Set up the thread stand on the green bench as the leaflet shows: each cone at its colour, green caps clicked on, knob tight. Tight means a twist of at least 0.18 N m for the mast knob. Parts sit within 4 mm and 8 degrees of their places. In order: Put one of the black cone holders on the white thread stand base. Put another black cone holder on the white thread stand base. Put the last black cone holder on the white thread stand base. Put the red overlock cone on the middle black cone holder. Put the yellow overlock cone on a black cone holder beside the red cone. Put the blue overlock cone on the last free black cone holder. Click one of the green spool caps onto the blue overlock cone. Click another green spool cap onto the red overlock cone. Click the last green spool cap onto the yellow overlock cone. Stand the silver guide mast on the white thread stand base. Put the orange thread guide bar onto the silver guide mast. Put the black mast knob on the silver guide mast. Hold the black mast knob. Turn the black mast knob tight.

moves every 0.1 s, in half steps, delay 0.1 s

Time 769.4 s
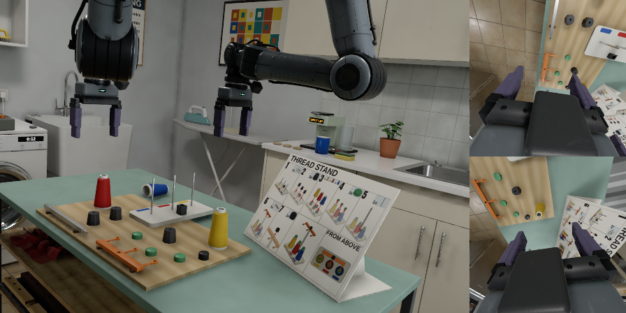C510 R500537534500600500568500573094e564490470 L413543508500600500568500573094e445491423

hold
B499498503
B497493510
B495486520
B493478531
B490472541
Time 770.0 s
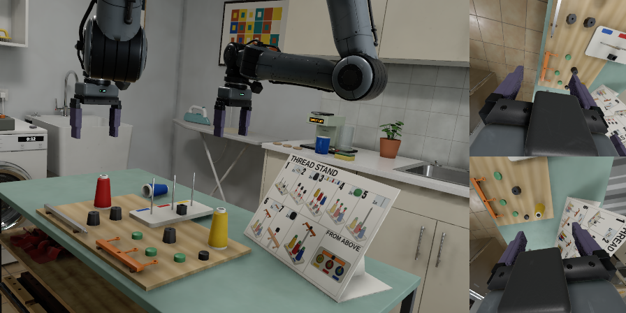C510 R500537536500600500564500577094e567490477 L415543505500600500564500577094e451491422

B488466549
B487460556
B486455563
B485452569
B484449573
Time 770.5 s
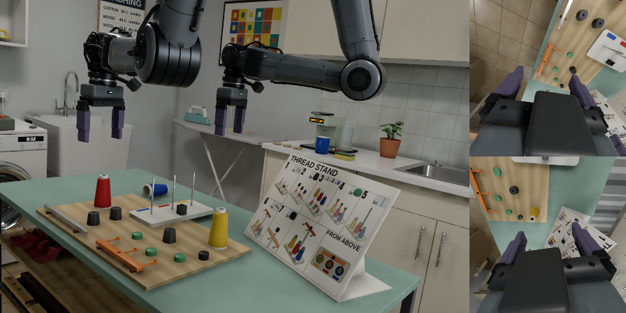C510 R498537546500600500545500589094e576490503 L422543496500600500545500589094e476491424

B483447576
B483445578
B483445579
B484446577
B484448575
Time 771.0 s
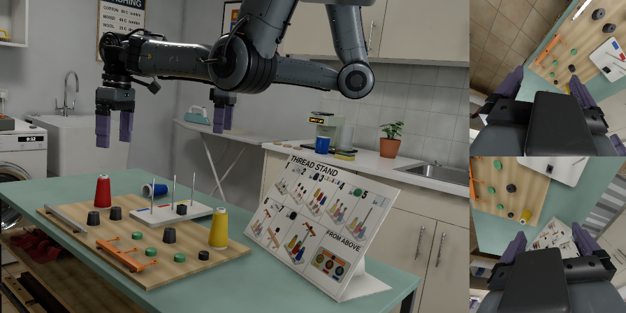C510 R492537556500600500517500599094e580490538 L434543487500600500517500599094e507491433

B484450571
B485454566
B487459559
B488464553
B490469544
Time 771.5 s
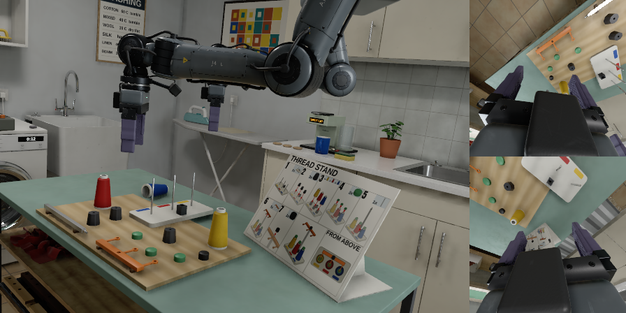C510 R485537563500600500494500600094e576490563 L444543482500600500494500600094e526491445

B492475535
B494483525
B496490515
B498496506
hold
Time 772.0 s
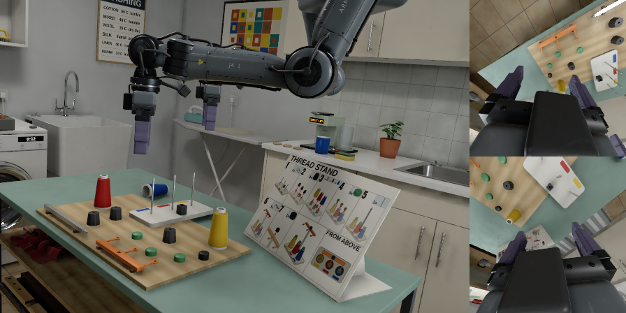C510 R482537566500600500484500599094e571490577 L449543481500600500484500599094e535491454

hold
R496514482500504504468 L506498480498498502500
R489528466502510508500 L513498456498496506500
R483542448502516514500 L521498430496492510500
R477548438502520520500 L523496418496488512500
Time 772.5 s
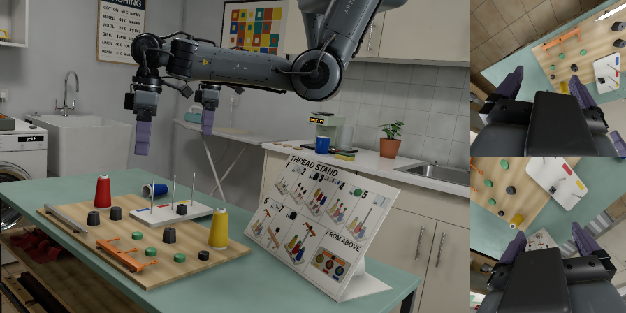C510 R480542561496600501489498599094e570490579 L451543474497600499482500598094e538492451

R477550436502524524500 L524494408494486516500
R479548438502524524500 L526492404492484520500
R481544442502524524500 L526492402490482520500
R481542444502526524500 L524494400490482522500
R481542448502526524500 L524494402490482522500
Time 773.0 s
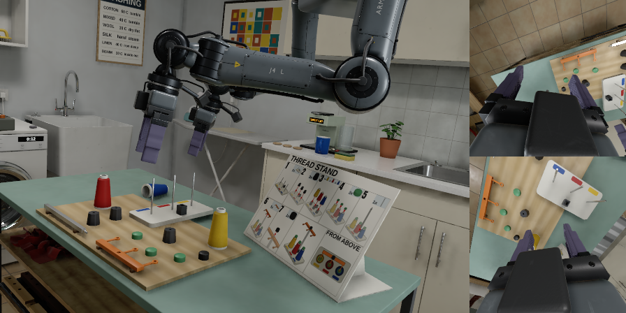C510 R473556543474596510516495599062e548489600 L458540446478597489465502594094e559495434

R483544448502526524500 L528492402490480522500
R483544446502526524500 L526490400492482522500
R481546442502524522500e441518423 L526492402492484520500
R481548440502522520500 L524494410492486516500
R483544440502520518500 L523494418494488512500
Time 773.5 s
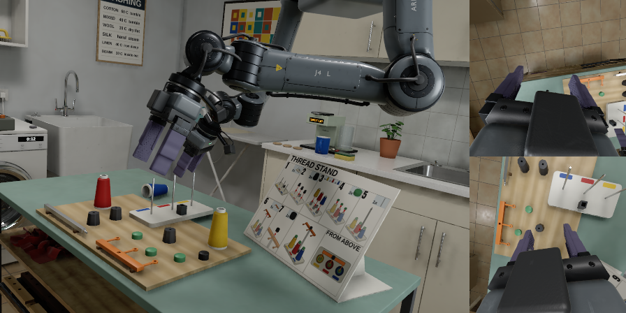C510 R468568529458589520538497592062e530492591 L465538421464591479451501587094e573493429

R485534454502514514500 L517496440496492508500
R491522470502508508500 L513498462498496506500
R498512486 L506498480
L502500494
R498500502500500500500
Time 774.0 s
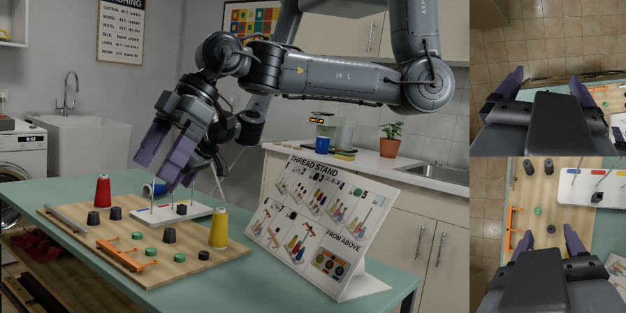C510 R466575520453584525547500588062e527494573 L468537409459588475447499585094e580493435

hold
R500500500
R500508500e500508502 L500508500e500508494
R500524500e500524500 L500524500e500522494
R502538500e500536500 L500538500e500536498
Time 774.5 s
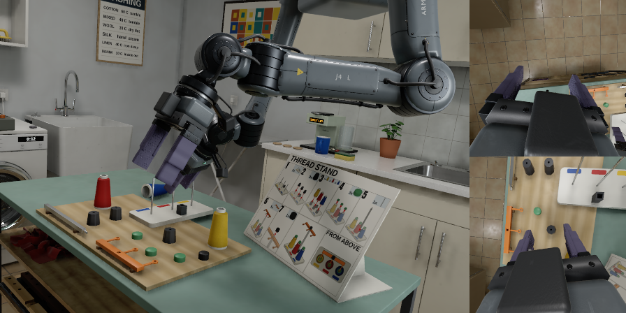C510 R466577520453584525547500588062e527497573 L468540409459588475447500585094e580495434

R502548500e502542498 L500548502e500542502
R500550500e504542498 L500550502e500542502
R500546500e502540498 L500546500e500540502
R500540498e500540500 L500540498e500540500
R500538500e500542500 L500538500e500542500
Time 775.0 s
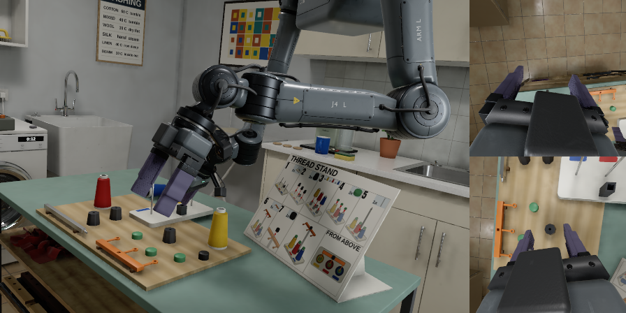C510 R466590520453584526547500588062e527508572 L468553409459588475447500585094e580506434

R500540500e500542500 L500540500e500542500
R500538500e500540502 L500538500e500542500
R500528500e494540506 L500528500e500540498
Re494522504 L500512500e500524498
R500502500 Le498506498
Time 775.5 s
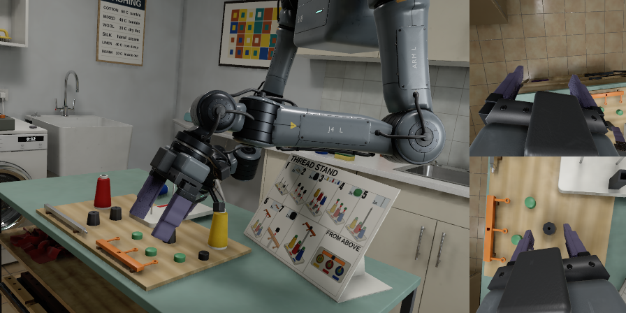C510 R466598520453584525547500588062e527518573 L468561409459588475447500585094e580517434

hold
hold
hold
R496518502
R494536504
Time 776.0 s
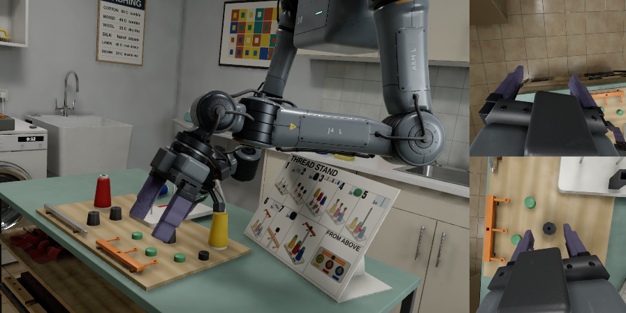C510 R466598520453584525547500588062e527518573 L468561409459588475447500585094e580516434

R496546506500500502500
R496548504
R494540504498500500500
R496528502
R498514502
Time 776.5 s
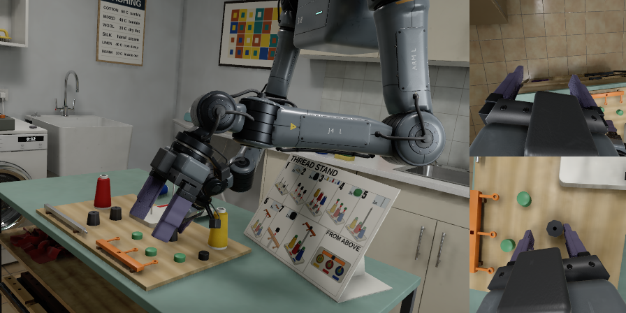C510 R464610522452584525547500588062e530519568 L468561409459588475447500585094e580516434

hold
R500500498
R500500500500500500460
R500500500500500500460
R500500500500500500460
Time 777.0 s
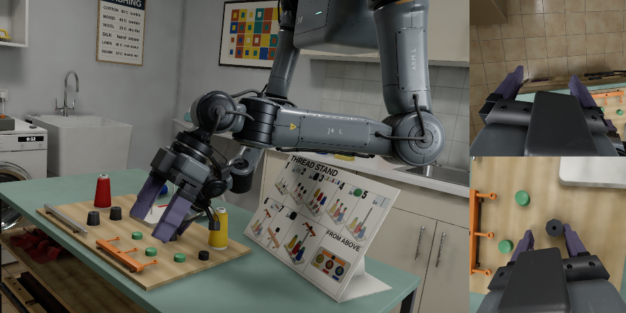C510 R464611522452584525547501588062e530519567 L468561409459588475447500585094e580516434

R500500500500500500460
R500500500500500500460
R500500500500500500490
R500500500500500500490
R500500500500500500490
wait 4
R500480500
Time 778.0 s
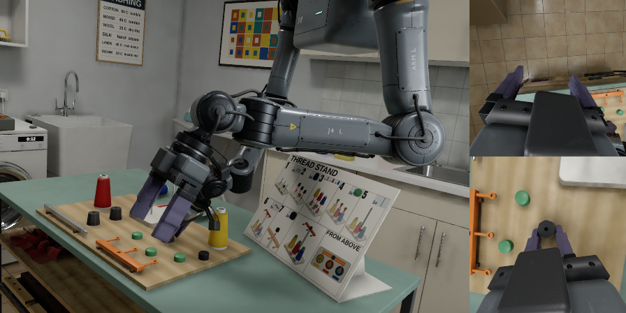C510 R464611522452584525547501588033e530519567 L468561409459588475447500585094e580516434

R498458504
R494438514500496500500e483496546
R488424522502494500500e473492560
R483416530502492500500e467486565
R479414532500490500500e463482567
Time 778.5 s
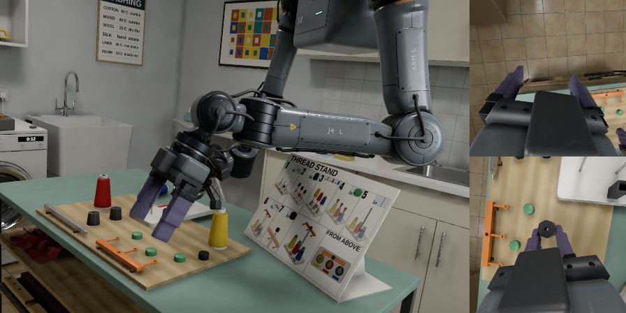C510 R462596525451584523544501590033e527518577 L468561409459588475447500585094e580516434

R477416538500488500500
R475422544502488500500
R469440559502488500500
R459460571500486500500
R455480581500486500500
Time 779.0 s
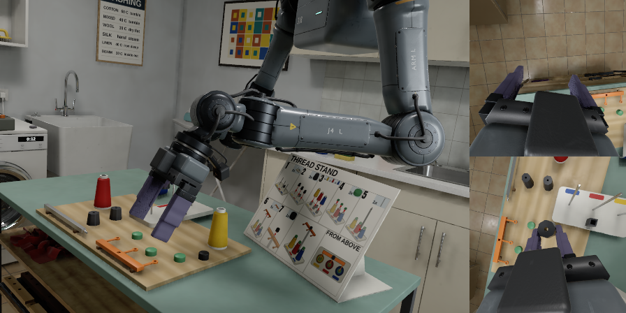C510 R454575540449584517532500595033e524511601 L468561409459588475447500585094e580517434

R455494583500488502500
R459500577500490502500
R465500569500492502500
R473500552500494500500e536494511
R483500536
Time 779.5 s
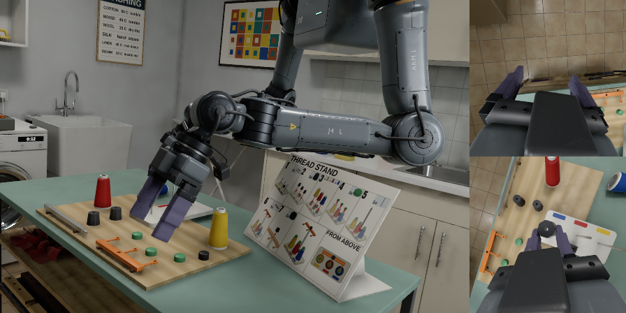C510 R444574558447584513524500597033e539510607 L468561409459588475447500585094e580517434

R490500518
hold
R500500500
hold
hold
R506508498498500502500
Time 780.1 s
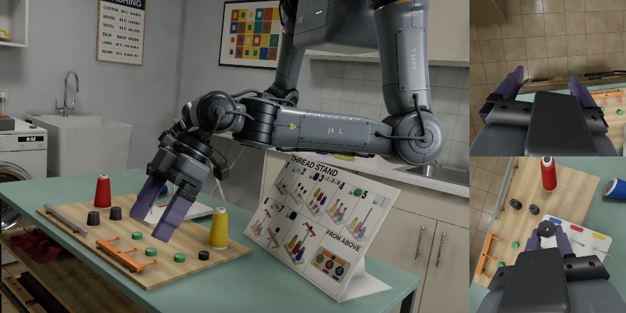C510 R443574562448584513523500597033e542509608 L468561409459588475447500585094e580516434

R510516498496500502500
R510518498
R504516500
R500524500
R500538500
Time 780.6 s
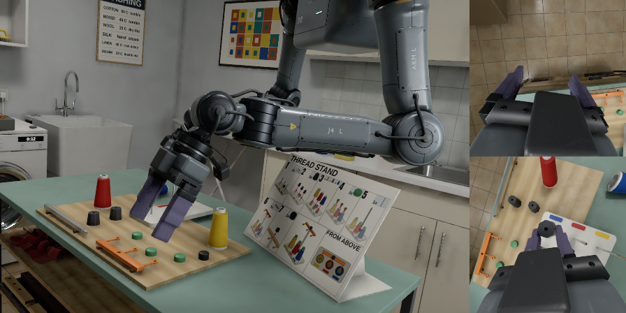C510 R444578561447584511523502597033e543510608 L468561409459588475447500585094e580516434

R500558500
R500574500
R500582500
R500578502
R500564500
